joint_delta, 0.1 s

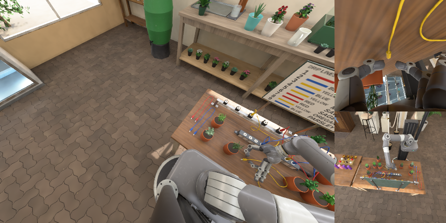R joints 76 73 56 101 160 -93 -1, 380 -204 37, -44 38 -81, -81 -57 18, 24, tips 0 -25 157, 30 125 157, 0 23 160, -30 123 159. Torso joints 746. Base. Head 35 61. Camera -6 194 857, 40 28 -87, 57 -82 0

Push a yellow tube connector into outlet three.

R497509494495491506497501t500500500i500500500m500500500r500502498 B500500500
